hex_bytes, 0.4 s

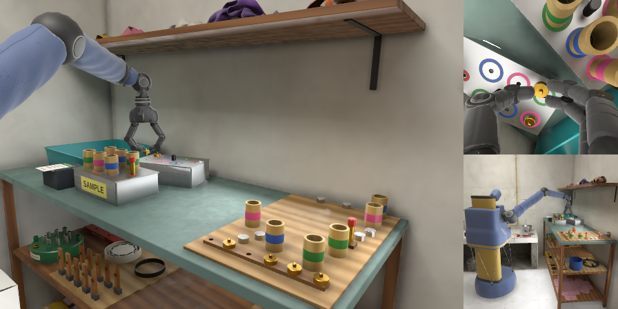R -334 242 1290, 4 100 -1, -100 4 -6, 18, tips 0 -22 159, 15 19 160, -15 19 160. Base. Camera 372, 0 19 98, 100 -2 0

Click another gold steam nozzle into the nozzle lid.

67D8768AD800800800FA98008117F4800800800800800800800800800
